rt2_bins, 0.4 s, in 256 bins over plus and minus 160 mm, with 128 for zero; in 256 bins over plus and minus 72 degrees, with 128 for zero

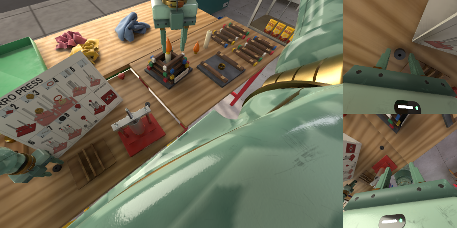R 402 -290 352, 1 0 -100, -49 -87 -1, 49. L 469 331 13, -1 0 -100, 31 -95 -1, 49. Base. Head -39 62. Camera 105 -40 613, 36 -29 -88, -63 -78 0

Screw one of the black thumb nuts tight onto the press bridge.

0 128 128 128 128 128 128 142 128 128 121 128 128 128 142 128 128 128 128 128
